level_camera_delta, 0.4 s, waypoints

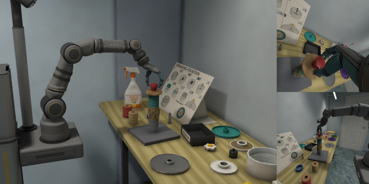R 78 443 1632, -1 100 1, 95 2 -32, 46, tips 13 10 105, 18 69 106, 3 68 105. Base. Camera 722, 0 28 96, 100 0 0

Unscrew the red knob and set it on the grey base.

R501501501498582499501t500499500i500501500m501501500 B500500500
